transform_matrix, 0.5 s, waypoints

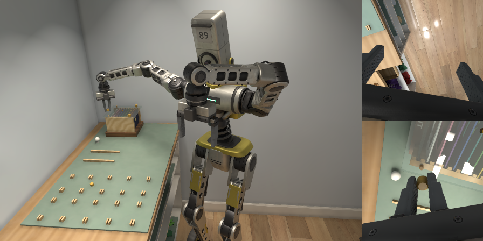R 116 -747 199, 0 0 -100, -87 50 0, 17. L 500 197 431, 0 0 -100, 0 100 0, 110. Base. Camera 1169 655 860, -72 -56 -41, -60 80 -4
right matrix: -0.502 -0.865 0.001 0.116 -0.865 0.502 0.000 -0.747 0.000 -0.001 -1.000 0.199; gripper: 0.017
left matrix: -1.000 -0.001 0.001 0.500 -0.001 1.000 -0.001 0.197 -0.001 -0.001 -1.000 0.431; gripper: 0.110
base: 0.000 0.000 0.000

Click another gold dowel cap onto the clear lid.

right matrix: -0.501 -0.866 -0.004 0.115 -0.866 0.501 -0.004 -0.748 0.005 0.001 -1.000 0.183; gripper: 0.000
left matrix: -1.000 -0.001 0.000 0.500 -0.001 1.000 -0.001 0.197 0.000 -0.001 -1.000 0.430
